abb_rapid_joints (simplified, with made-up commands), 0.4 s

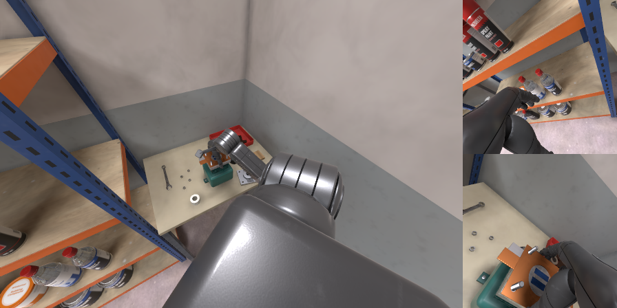R joints -9 27 21 123 13 -84 23, 355 -447 158, 2 -6 -100, 87 -49 5, 96, tips 15 -13 123, 23 106 124, 6 106 126, -10 40 63, -22 40 56. L joints -11 6 -3 136 5 -87 3, 329 198 143, 0 0 -100, -100 8 0, 96, tips 15 12 123, 21 -106 124, 4 -106 125, -13 -107 122, -28 -104 102. Torso joints 385. Base. Head -58 47. Camera 31 -69 716, 36 -57 -74, -85 -53 0
T_ROB_R: MoveAbsJ [-9.5,27.1,20.8,122.8,13.4,-83.8,23.5], v10, fine, tool0;
T_ROB_R: g_MoveTo 96.0;
T_ROB_R: Set_thumb [15.0,-12.6,122.8];
T_ROB_R: Set_index [23.3,105.8,124.3];
T_ROB_R: Set_middle [6.0,105.7,125.8];
T_ROB_R: Set_ring [-10.3,40.4,63.4];
T_ROB_R: Set_little [-21.6,39.7,56.2];
T_ROB_L: MoveAbsJ [-10.8,6.4,-3.3,135.9,4.8,-87.3,3.1], v10, fine, tool0;
T_ROB_L: g_MoveTo 96.0;
T_ROB_L: Set_thumb [15.0,12.0,123.1];
T_ROB_L: Set_index [21.1,-105.7,124.2];
T_ROB_L: Set_middle [4.0,-106.2,125.3];
T_ROB_L: Set_ring [-12.6,-106.9,121.5];
T_ROB_L: Set_little [-28.2,-104.4,102.2];
Set_torso [384.8];
Set_base [0.0,0.0,0.0];
Set_head [-58.1,47.4];

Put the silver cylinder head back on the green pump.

T_ROB_R: MoveAbsJ [-9.1,27.5,21.1,123.3,13.9,-84.8,23.4], v10, fine, tool0;
T_ROB_R: Set_thumb [15.7,-12.5,122.6];
T_ROB_R: Set_index [24.2,106.6,123.7];
T_ROB_R: Set_middle [6.0,106.4,124.9];
T_ROB_R: Set_ring [-10.3,40.4,65.4];
T_ROB_R: Set_little [-20.8,39.7,59.5];
Set_base [0.1,0.0,0.0];
Set_head [-58.0,47.4];
